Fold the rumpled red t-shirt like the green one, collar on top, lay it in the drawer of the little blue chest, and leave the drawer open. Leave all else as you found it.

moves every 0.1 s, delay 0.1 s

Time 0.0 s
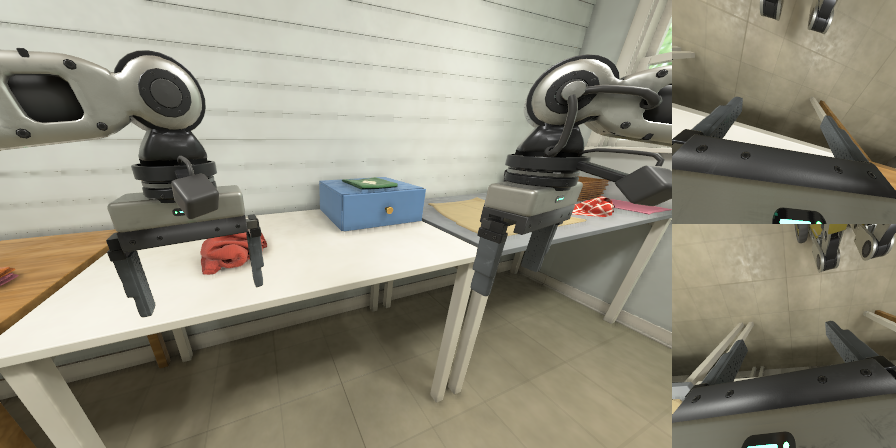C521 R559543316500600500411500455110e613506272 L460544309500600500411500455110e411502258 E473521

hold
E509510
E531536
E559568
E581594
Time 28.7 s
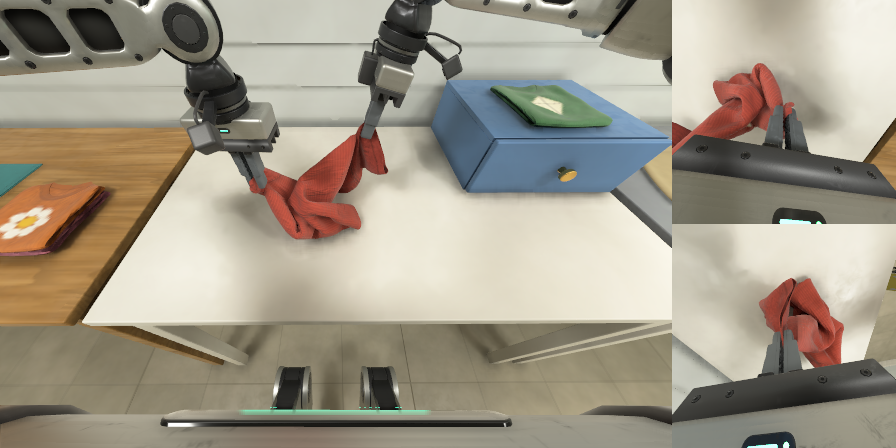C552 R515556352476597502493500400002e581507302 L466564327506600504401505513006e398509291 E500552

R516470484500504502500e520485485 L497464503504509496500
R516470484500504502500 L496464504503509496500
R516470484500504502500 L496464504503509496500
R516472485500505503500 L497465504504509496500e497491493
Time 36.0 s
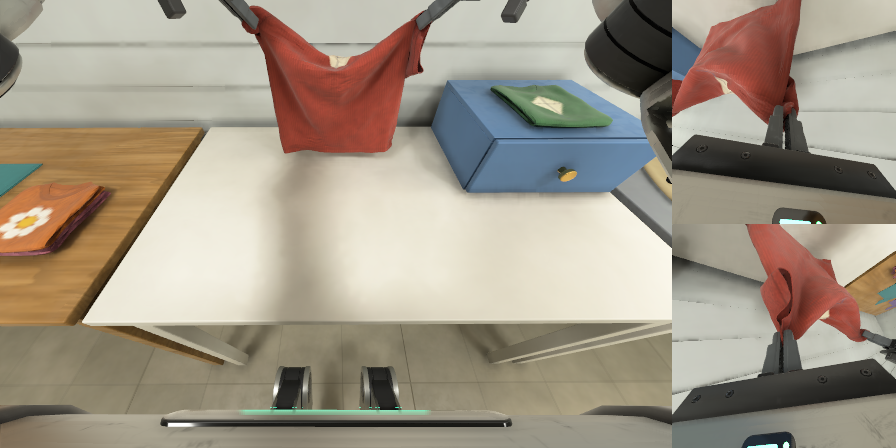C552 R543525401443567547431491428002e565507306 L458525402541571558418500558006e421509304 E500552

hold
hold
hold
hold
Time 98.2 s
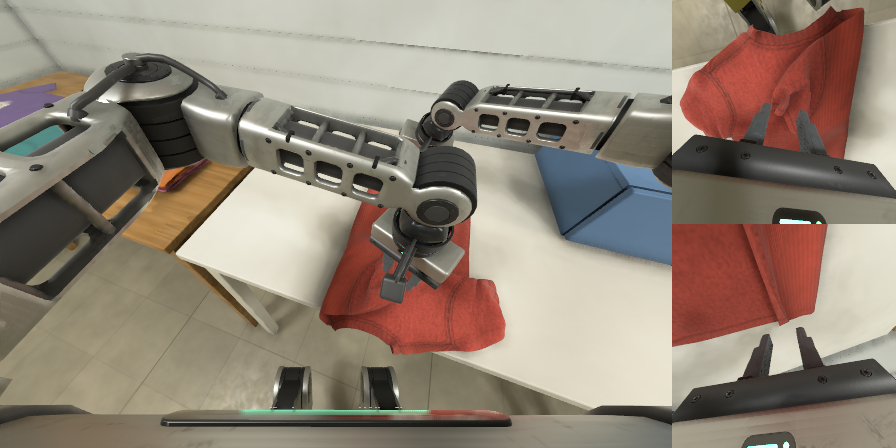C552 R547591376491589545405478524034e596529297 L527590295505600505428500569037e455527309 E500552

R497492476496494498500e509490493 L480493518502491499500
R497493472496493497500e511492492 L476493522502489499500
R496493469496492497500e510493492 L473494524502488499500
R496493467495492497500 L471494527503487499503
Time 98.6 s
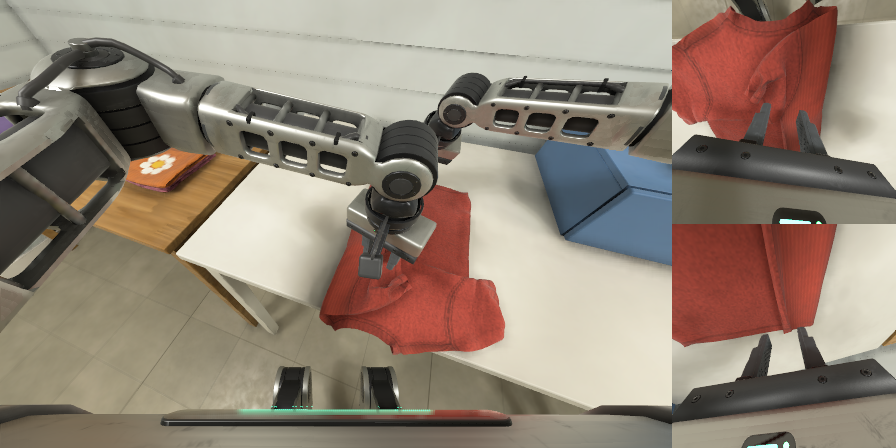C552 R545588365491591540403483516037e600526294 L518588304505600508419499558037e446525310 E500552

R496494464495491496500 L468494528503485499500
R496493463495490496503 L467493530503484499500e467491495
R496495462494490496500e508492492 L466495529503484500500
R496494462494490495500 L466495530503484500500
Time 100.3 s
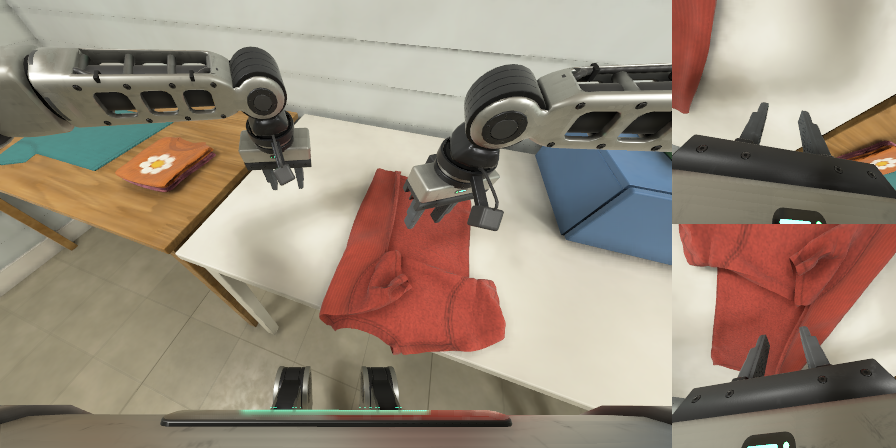C552 R540580317497599513403500474043e609517285 L474580342498597524400500492043e409520301 E500552

R500500500
B500500497
B500500489
B500500476
R501500500 L501500500 B500500463
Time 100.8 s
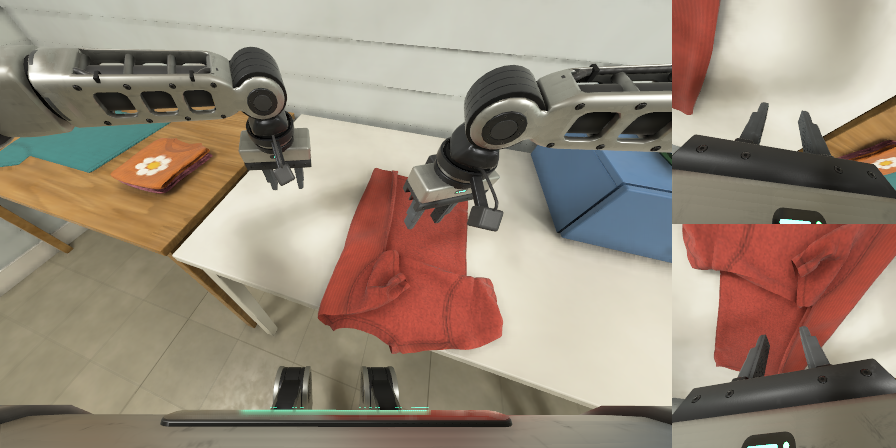C552 R540580317497599513403500475043e609517286 L475580342498597524400500492043e409520300 E500552

B500500452
L501500500 B500500443
B500500435
R501500499 L501500500 B500500430
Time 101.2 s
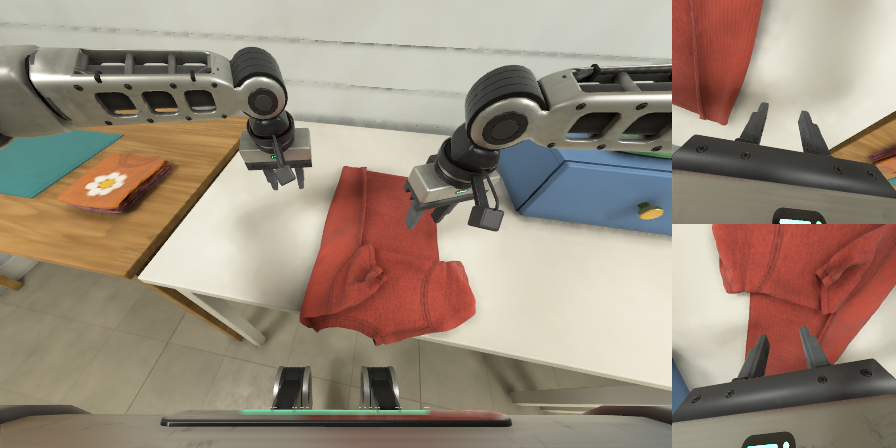C552 R540580317497599513403500475043e608517288 L475580342498597524400500492043e408520299 E500552

B500500426
B500500424
B500500425
B500500428
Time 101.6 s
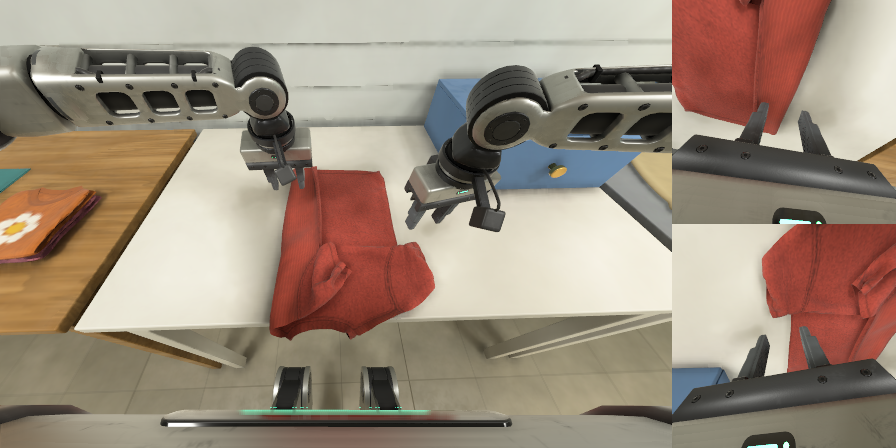C552 R540580317496599513403500475043e607517288 L475580342498597524400500492043e408520299 E500552

B500500433
B500500440
B500500449
B500500459
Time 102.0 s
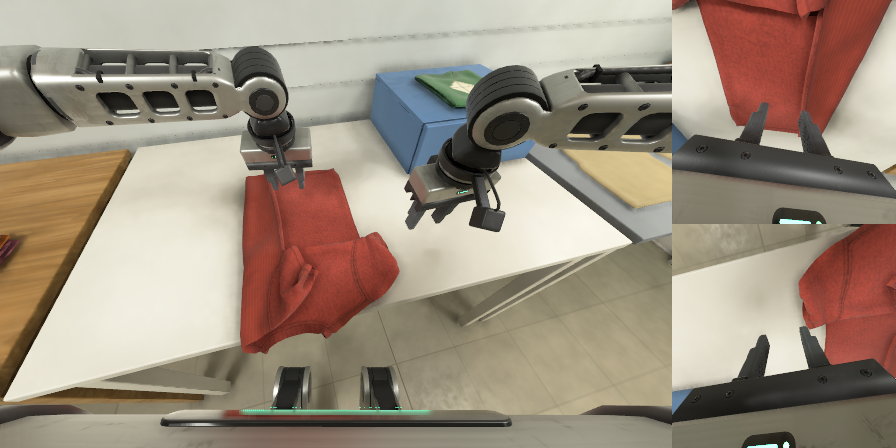C552 R540580317496599513403500474043e608517287 L475580342498597524400500492043e408520300 E500552

R499500501 L499500500 B500500470
B500500483
L498500500
R499500500
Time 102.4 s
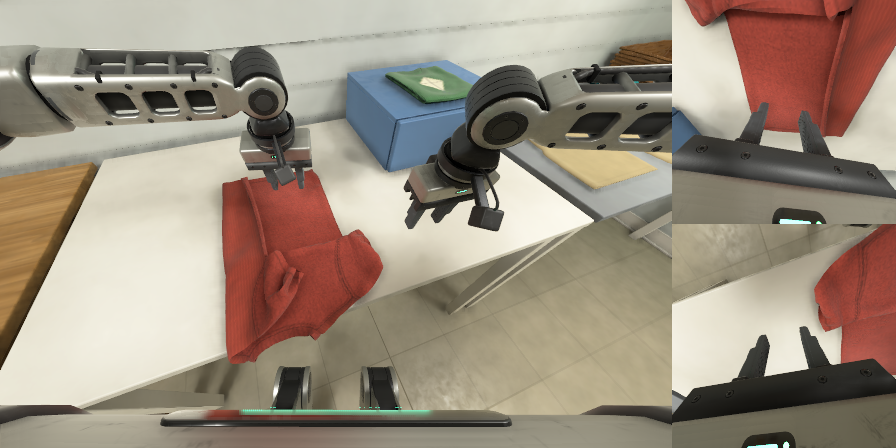C552 R540580317496599513403500474043e609517285 L475580342498597524400500492043e409520301 E500552

hold
hold
hold
R498502498500502500500 L501502505501499500500
R495504496499503500500 L502504511502498500500
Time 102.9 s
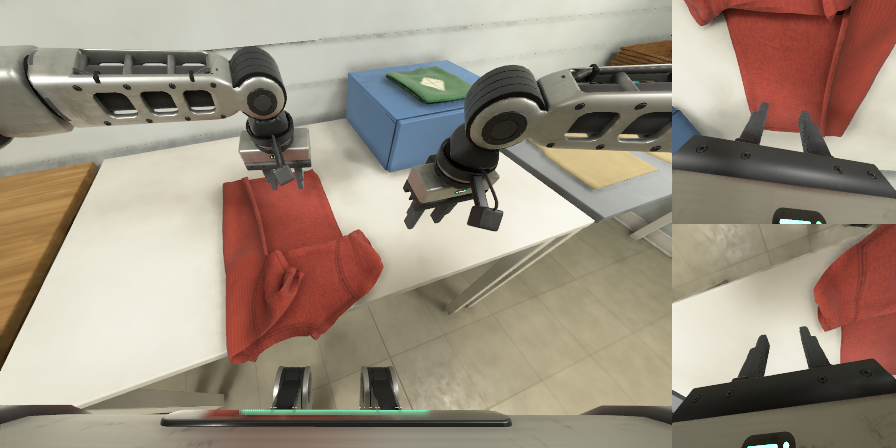C552 R540580317497599513403500474043e609517285 L474580342498597524400500492043e409520301 E500552

R493505495499504500500 L504506516502498501500
R492506495499506500500 L505507519502497501500
R491507494498507500500 L505508522503496500500
R490508493498507500500 L505509524504496500500
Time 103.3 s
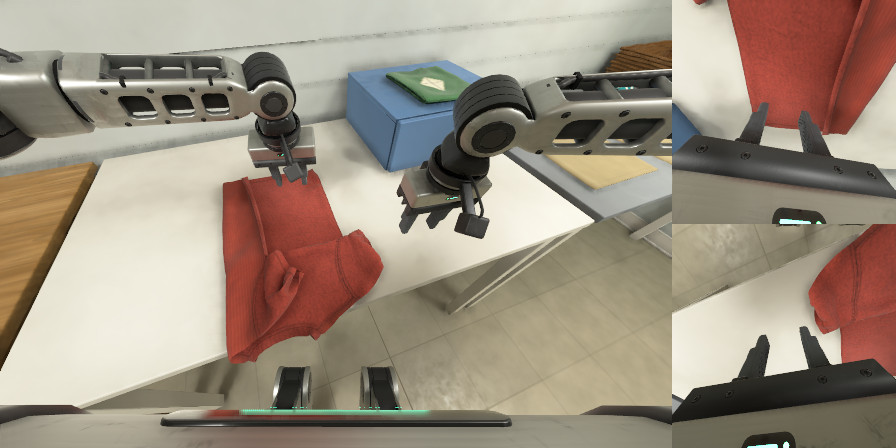C552 R537582315497599512402500481043e607518287 L476582348496596527401499488043e413522303 E500552

R489508492498508500500 L505509525504496501500
R489508491498508500500 L506509527504496501500
R488509491498508500500 L506510528504496501500
R488509491498509500497 L506510528504496501500e520505506
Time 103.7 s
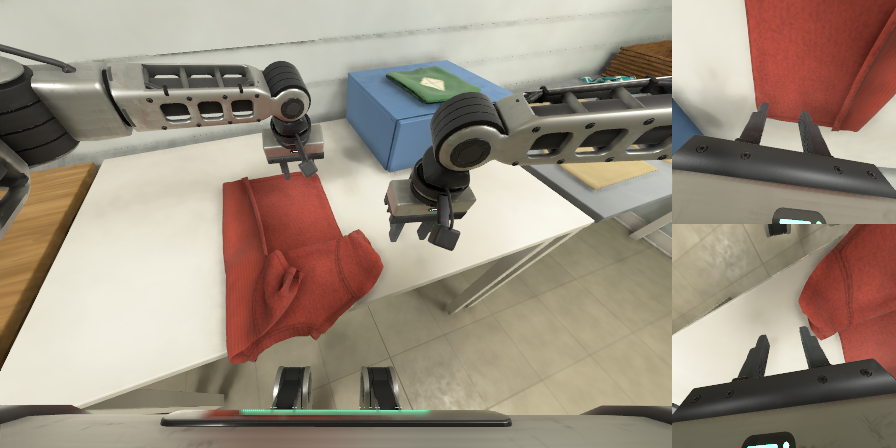C552 R532586312499600509400500493043e603519292 L478586360493595531402499482043e420525306 E500552

R488509491498509500500 L506510527504496500500e521504506
R488509492498508500500 L506509527504496500500
R489509492498508500500 L505509526504496501500
R490508492499508500500 L505509525504496501497
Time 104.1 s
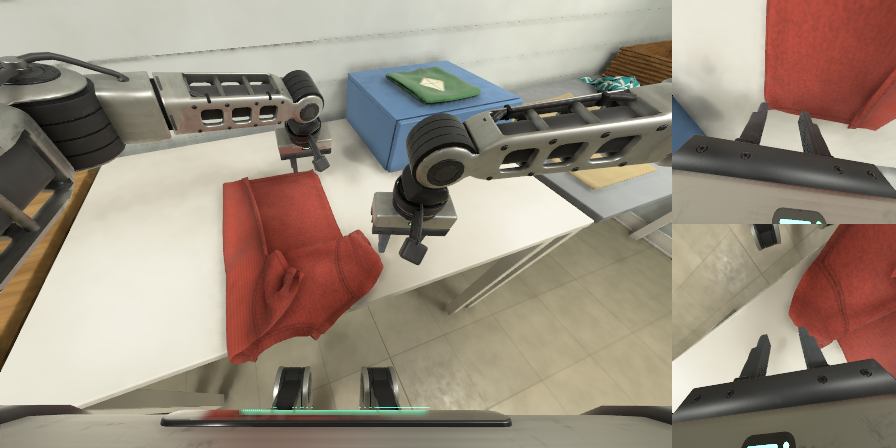C552 R527590308500600506400500506040e597521296 L481591372490593536403499476043e430528309 E500552

R491507493499507500500 L505508522504496501500
R491506494498506501500 L505507520503497500500
R493505495499505501500 L504506517503497500500
R494504496499504500500 L502504513
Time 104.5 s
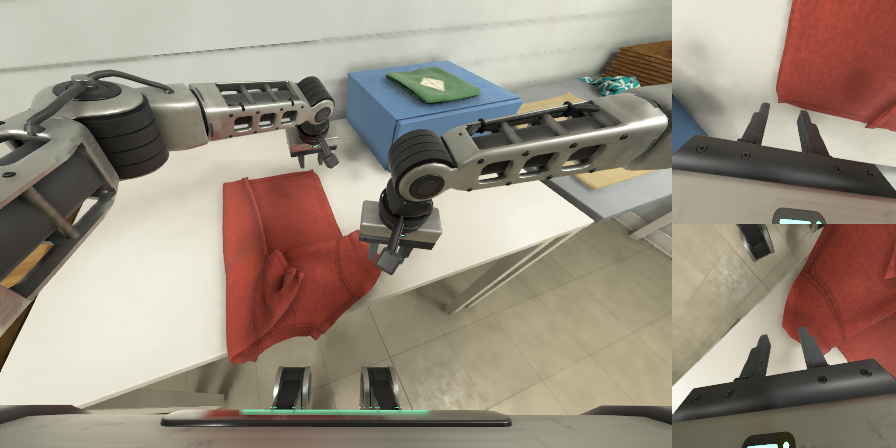C552 R523593305501600504401500517040e593523299 L483595382487591540405500470040e440532310 E500552

L501502507
L500501502501500500500
R500500500 L500500500
hold
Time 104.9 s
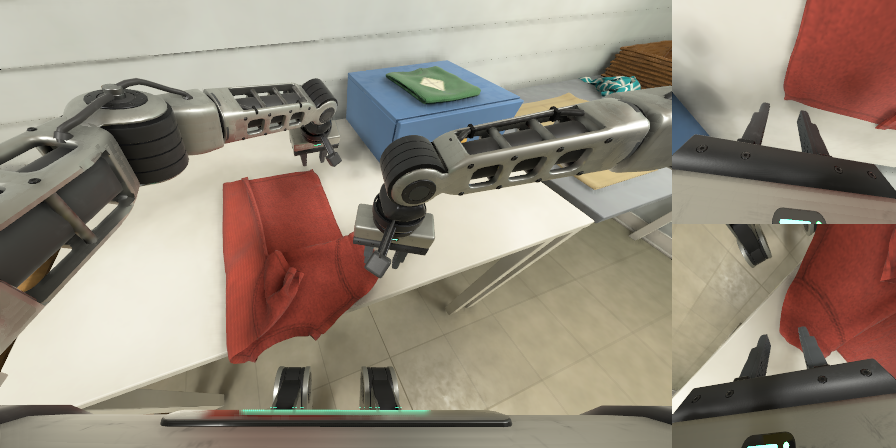C552 R521594304501600503402500520040e591524300 L484596385487590542405500469040e444533310 E500552

R500501500 L500500500
R500505499500502500500 L500503500
R500510498499504500500 L500507500
R500514498498506501500 L500512500
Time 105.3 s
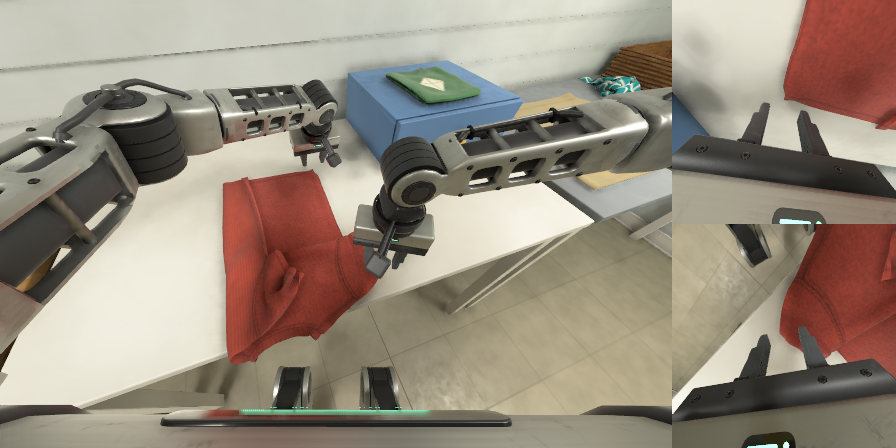C552 R521595303501600503402500521040e591524300 L484596385486590542405500469040e443534310 E500552

R499516498498507501500e499506501 L499513500
R499516498499507500500 L499513499
R500514499499506500500 L500512499
R500511499 L500509500
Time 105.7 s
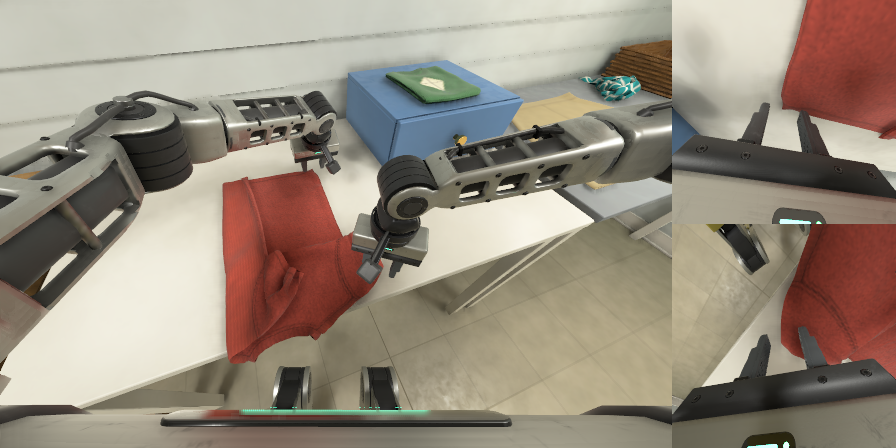C552 R521601303501600501405500531040e590527300 L483601385486590542405500469040e444536309 E500552

R501508500 L500507500
R500507500 L500505500
R500506500 L500505500
R500505500 L500504500
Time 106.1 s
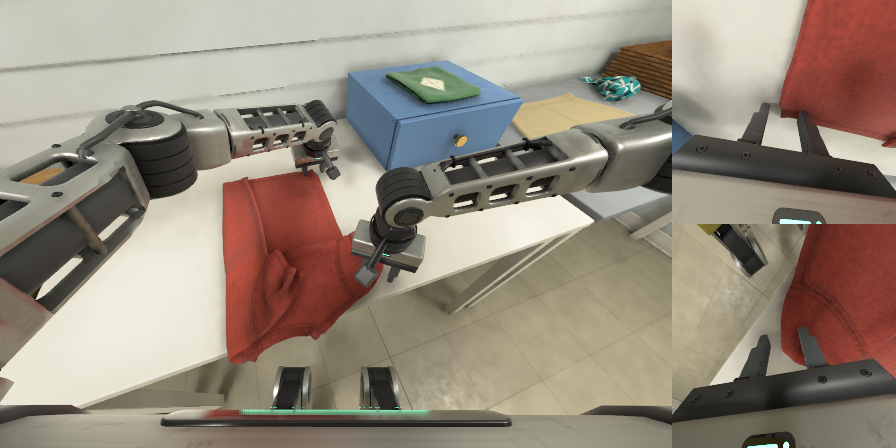C552 R521605302500600500406500534040e590530300 L483605385486590542405500469040e445538309 E500552

R500503500 L500503500
R500502500
L500501500
hold
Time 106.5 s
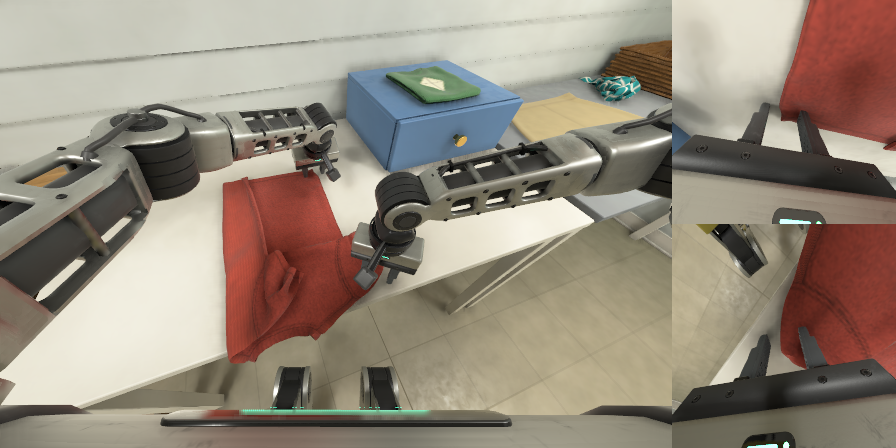C552 R521607302500600500406500533040e590531300 L483606385486590542405500469040e445539309 E500552

hold
R499500500500500500493 L499501500500500500493
R497500501500500500487 L498501499500500500488
R497500501 L497501499
R497500501500500500495 L497501499500500500495
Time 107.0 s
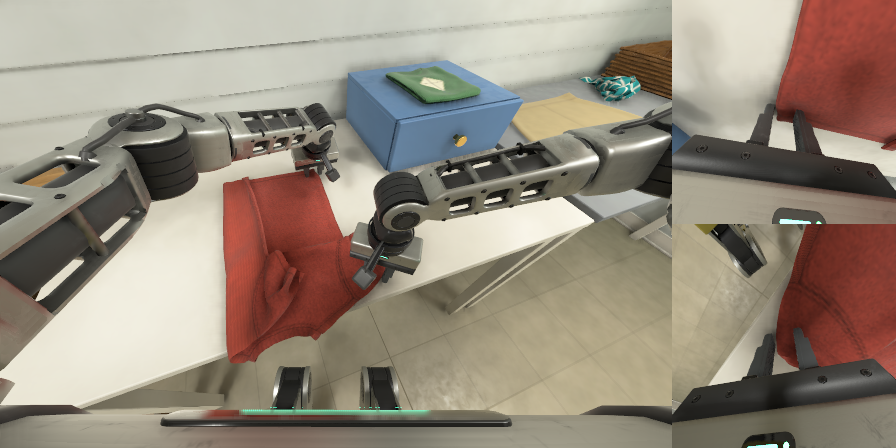C552 R520607303500600500406500533027e590531301 L483606385486590542405500469028e445539309 E500552

R497500501 L497501499
R497501501500500500495 L497501500500500500494
R497501501 L497501500e499496501
R498500501500500500494 L497501499500500500495
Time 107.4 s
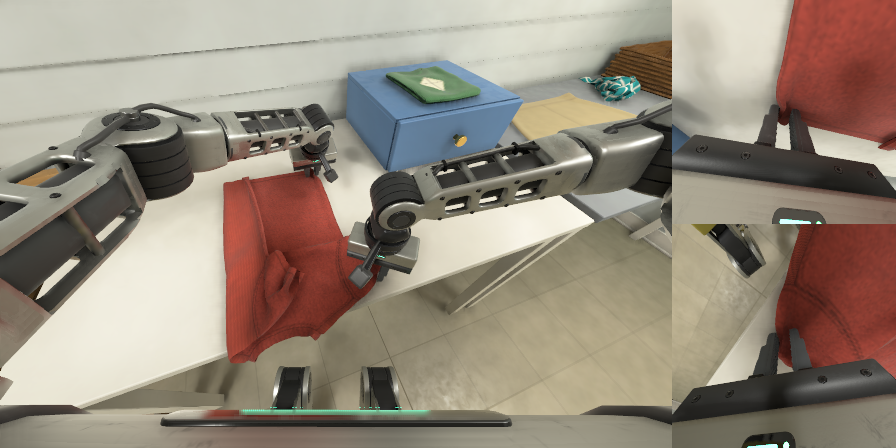C552 R519607303500600500406500533017e589531301 L482606384486590542405500469017e443539309 E500552

R498500501 L496501499
R497500501500500500497 L496501500499499500496
R497500502 L497501500
R498501502500500500495 L498501499500500500495
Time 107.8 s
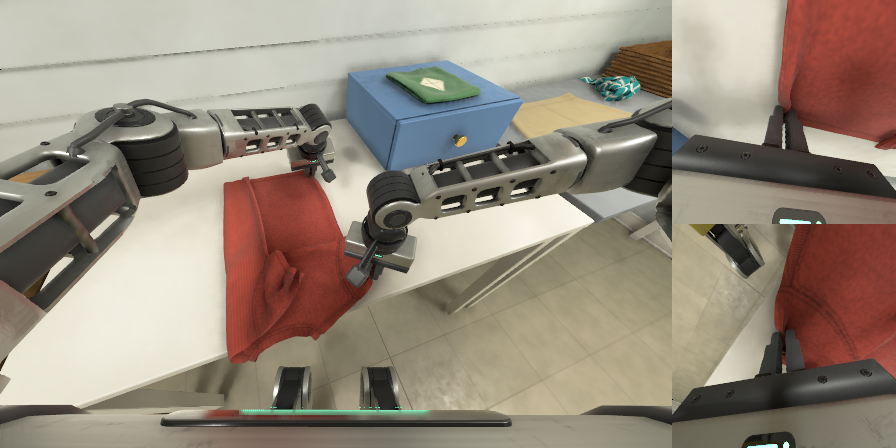C552 R518607303500600500406500533007e587531302 L480606384486590541405500468006e442538309 E500552

R497501501 L497501499
R497500501 L497501499
hold
hold
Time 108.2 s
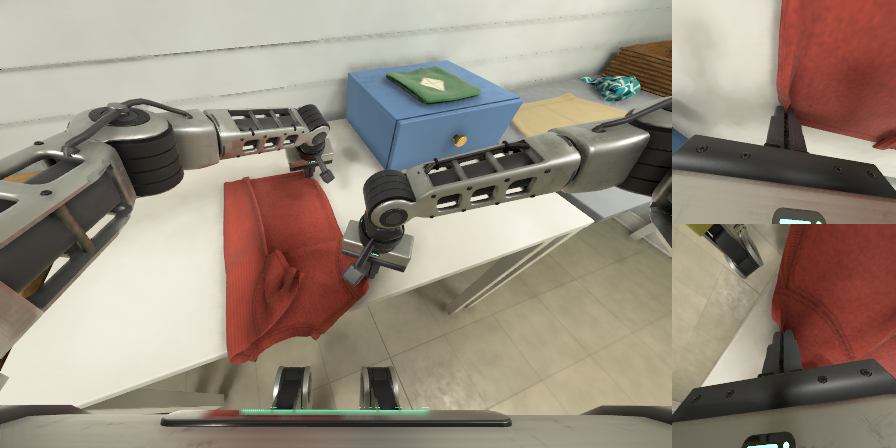C552 R517607304500600500406500533002e586532302 L480606384486590542405500468003e441537309 E500552

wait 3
R500506500500498500500 L500498500500500499500
R499513500500495500500 L500495500
R498519499500493500500 L499492501500501499500
R497527499500492500500 L499492501500501499500
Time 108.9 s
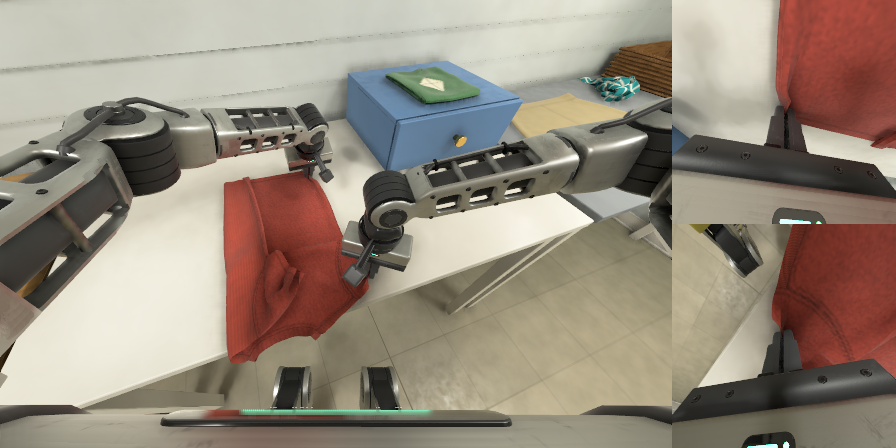C552 R517607304500600501405500530002e586532303 L479605384487590542405501468003e440537310 E500552

R495535497499491500500 L498492501500501498500
R500501502500500500500 L500504502500500500500
hold
hold
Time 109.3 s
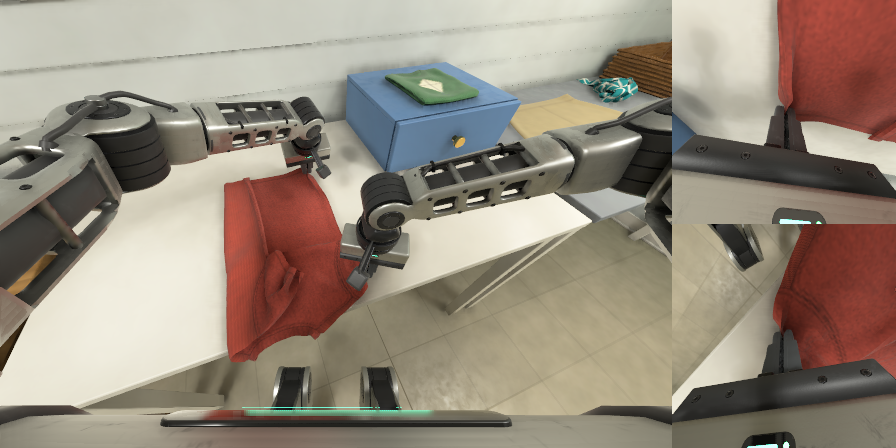C551 R516607305499600502403499523002e586532303 L479603384488590542405502469003e438536310 E500552

L500496500500500500500
hold
L500501500
hold
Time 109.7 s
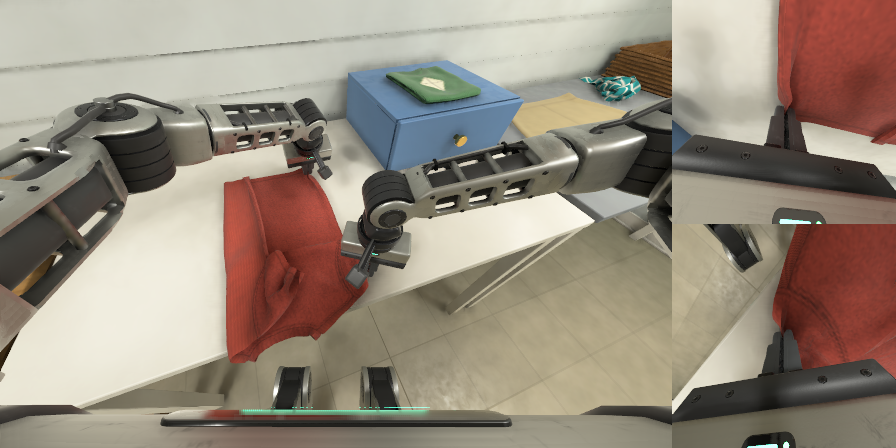C552 R516607305499600502403499525002e586532302 L479604384488590542405501469003e439536309 E500552

R500498499499498500500 L499498500
R500492499499496500500 L499496500
R500487499500494500500 L499494500500500499500
R499484500501493500500 L498493499500501498500
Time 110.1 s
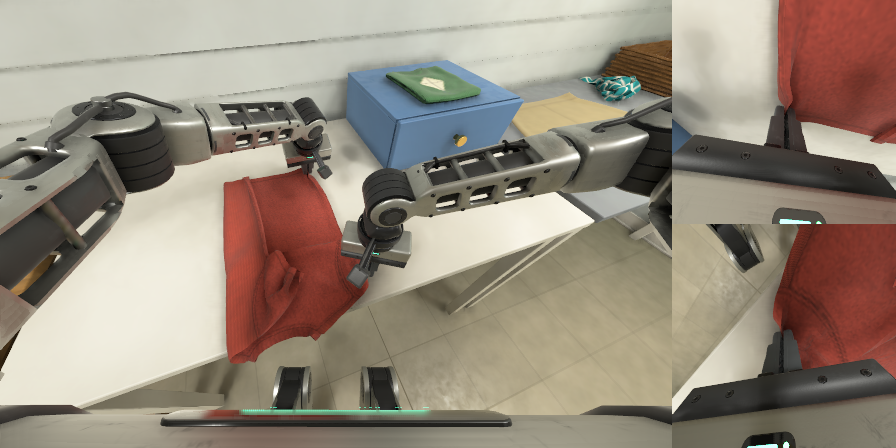C552 R516606304499600501402499522002e586531302 L479603383488590542405501469003e438536309 E500552

R498484499500493499500 L497492499
R497484498500492499500 L496492499500501498500
R495483498500491500500 L495491499
R493482497500490500500e496487502 L495491498501500498500
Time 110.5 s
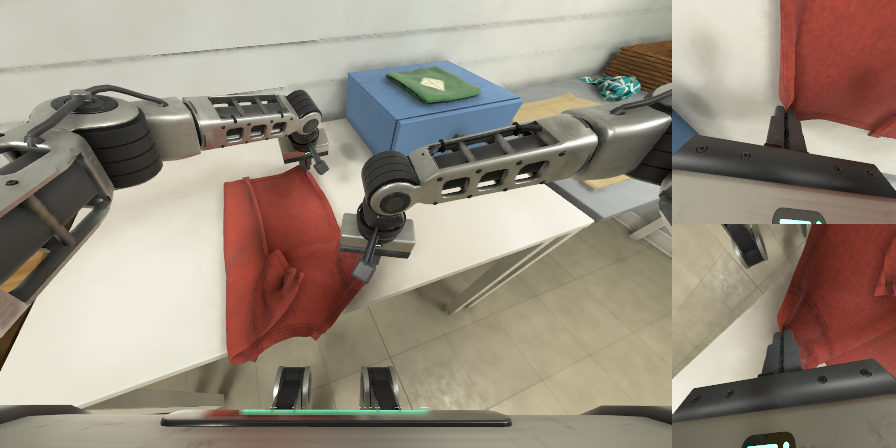C552 R516599304500600502401499511002e586527302 L478599383490590542405504470003e434534309 E500552

R491482496500490500500e492485503 L494491498501500498500
R489482496500490500500 L492492498500501498500
R487483495500489500500 L491492497500501498500
R485484495500489500500 L490493496500501498500
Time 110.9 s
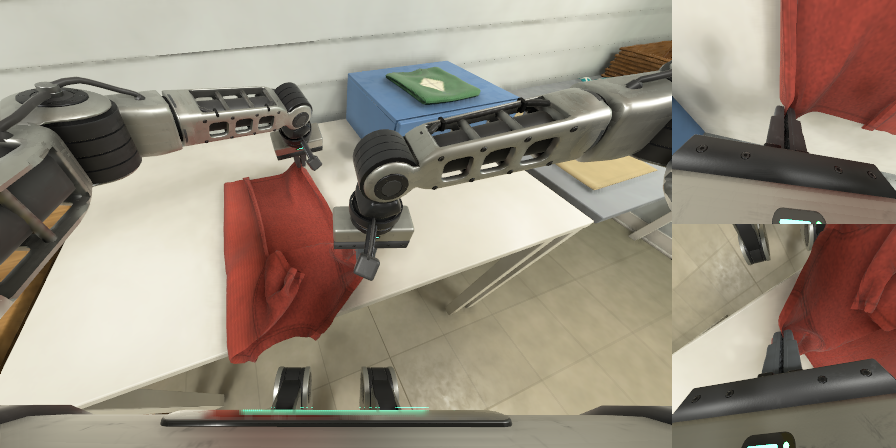C552 R512591303499600502400499496002e583522304 L475596382493590543404506471003e429532308 E500552

R482486493500489500500 L489494496500501498500
R480487493500489500500 L488495497500501498500
R479489493500488500500 L487496497500501498500
R478492492500488500500 L487498496500501498500
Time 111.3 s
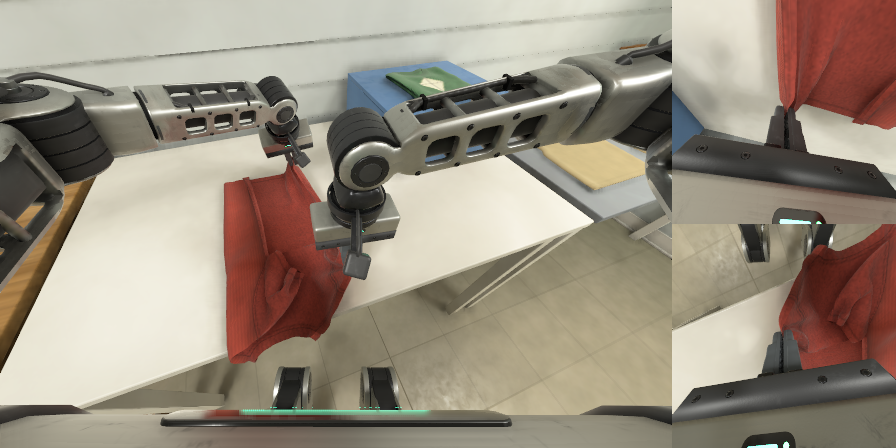C552 R504585300499600502402499479002e576519306 L470593381497590543404509473003e422531307 E500552

R477495492500488500500 L487499495501501498500e483497494
R476498492501488500500 L487501495501501498500e483497493
R476500492501488500500 L487502496500501498500
R477503492500488500500 L487504496500501497500
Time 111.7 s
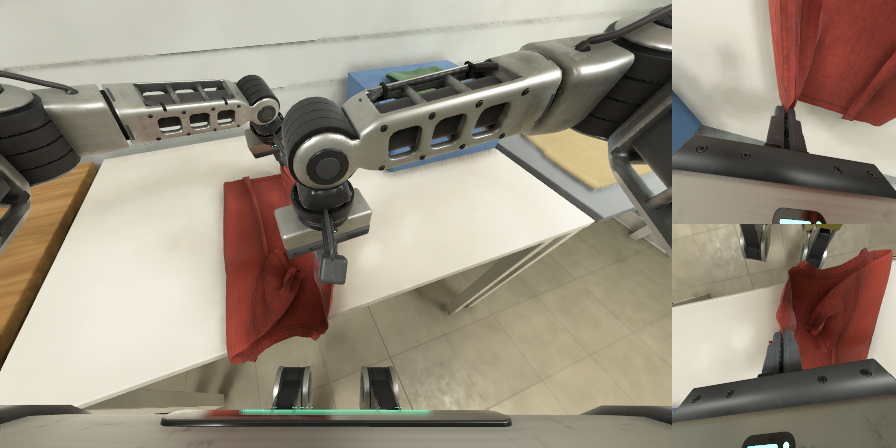C552 R494582296499600502408500462002e565518308 L464592379500590544404512474003e415530304 E500552

R478506493500488500500 L488506496
R478508493500489500500 L489507496500501498500
R480510493500489500500 L491507496500501498500
R482512494500489501500 L491508497500501498500
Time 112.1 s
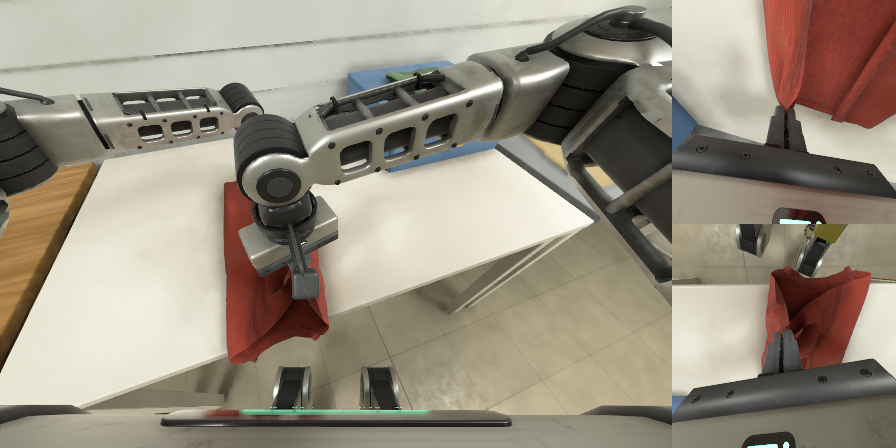C552 R484584293499600502416500446002e554520309 L459594377503590544404516476003e409531301 E500552

R484514494500490501500 L492509498500501498500
R485514495501490500500 L493510498501501498500
R487515496501490500500 L494509498501501498500
R490515497500491500500 L495509498
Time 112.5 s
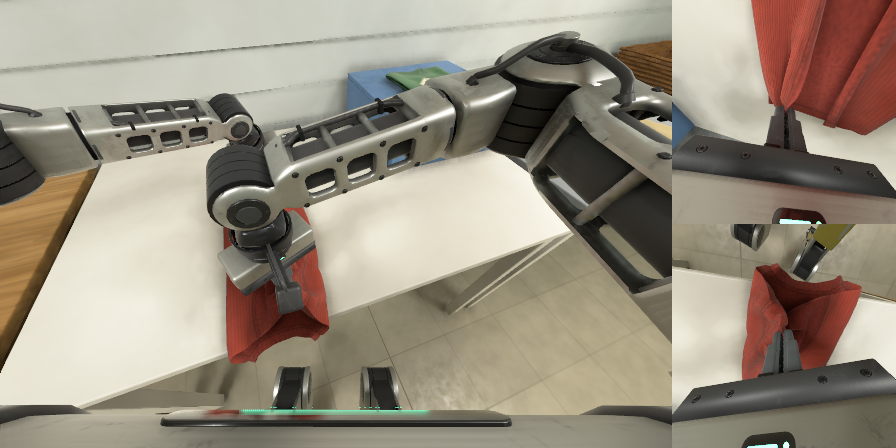C552 R477590291498600502425500434002e546524309 L456598376507589544404518477003e405533299 E500552

R492514497500492500500e491506499 L497509499500500498500
R493514498500493500500e492505499 L498508499500501498500
R494513498500493500500e492504499 L497507499
R496512499500494500500e495506498 L498507500500500499500
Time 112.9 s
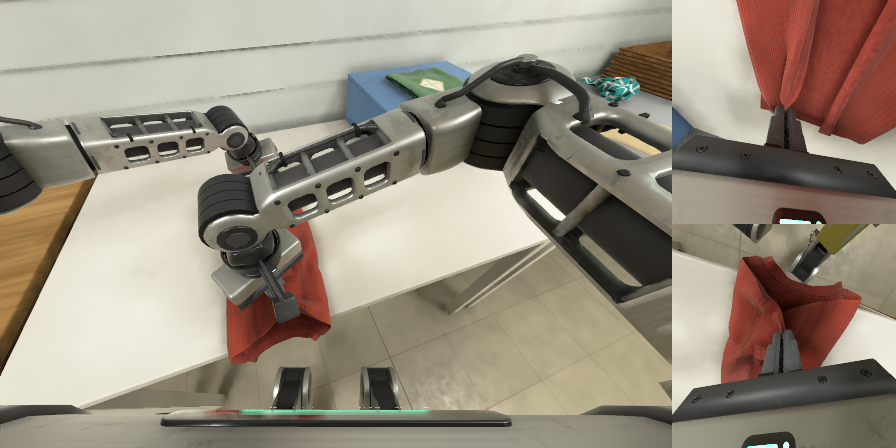C552 R473597289498600502434500425002e542527308 L454602375509589545405521478003e404536298 E500552

R498508499500496500500 L499505500
R499504499500498500500
hold
hold
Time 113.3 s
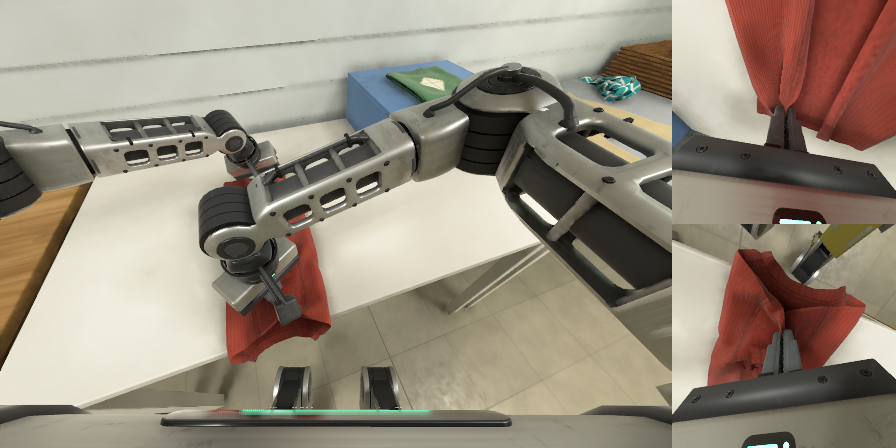C552 R472600289498600502439500421002e540528308 L454604375510589545405522478003e403536297 E500552

hold
R502500500 L501500501
R503500501 L501500502
R504501501 L502500503
R504501500 L502501503
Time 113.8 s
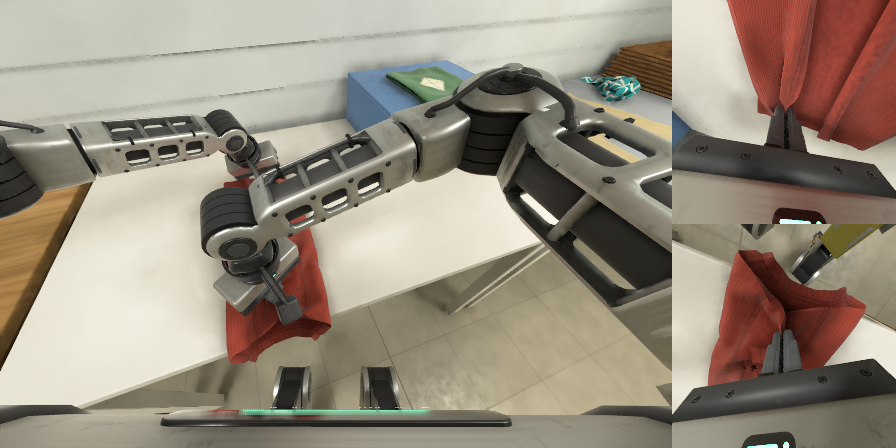C552 R472600289498600502439500421002e541528308 L454604376510589544405522478003e404536297 E500552

R504501500 L502501503
R504501501 L502500503
R504501501 L502500503
R504501500 L501500503
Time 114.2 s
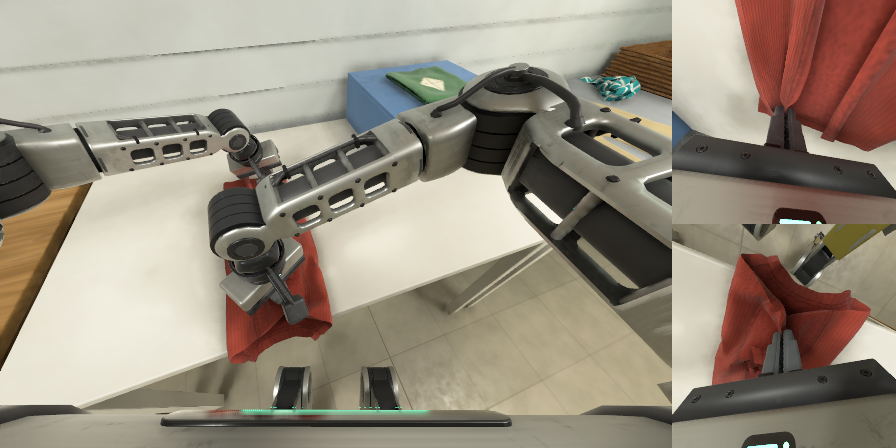C552 R474600289498600502439500421002e542528308 L455604377510589544405522478003e405537298 E500552

hold
hold
hold
R500502500 L500501500
R500503500500500500510 L500502500500500500510
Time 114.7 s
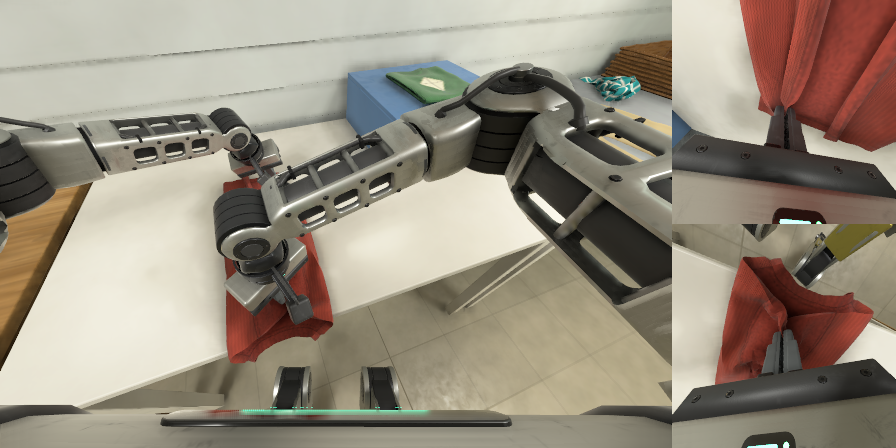C552 R475601289498600502439500421002e543528308 L455604378510589544405522478003e406537299 E500552

R498502499500500500507 L497502499500500500507
R497501497500500500506 L495501498500500500507e496498497
R496500496 L492500497e493496495
R496500496500500500509 L491500497500501500512e493497496
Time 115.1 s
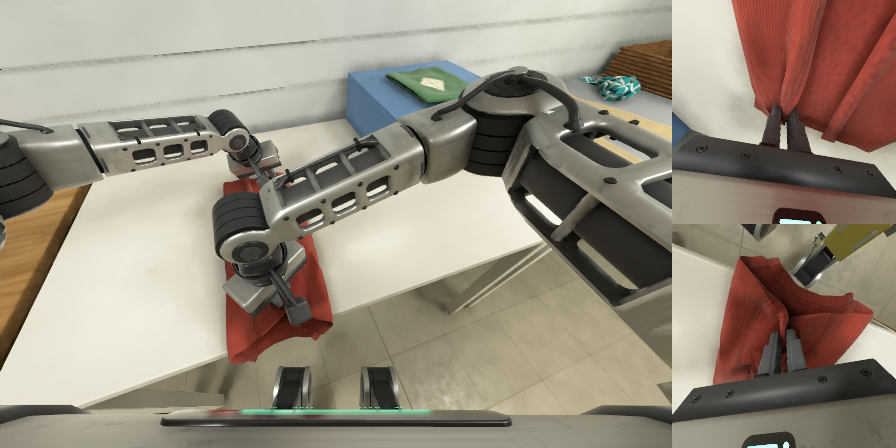C552 R475602289498600502439500421019e542529308 L454605377510589544405522478018e405537298 E500552

R496501496 L491501497
R496499497 L492499497500500500500
R498493499 L495493497
R501486501500500500505 L498487497500500500504
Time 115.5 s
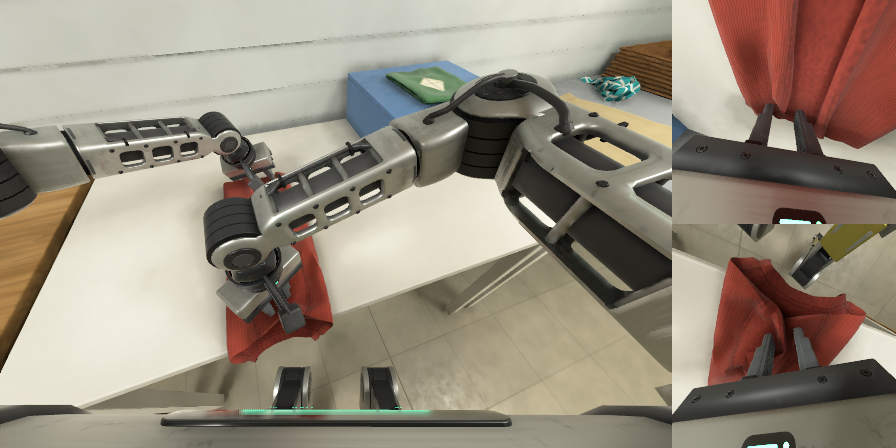C552 R473602287498600502439500421028e540529308 L450605376510589544405522479030e402536296 E500552

R503481502 L499482497
R504479502500500500503 L499480496
R504479502 L500478495
R505481503 L499478493500500500503
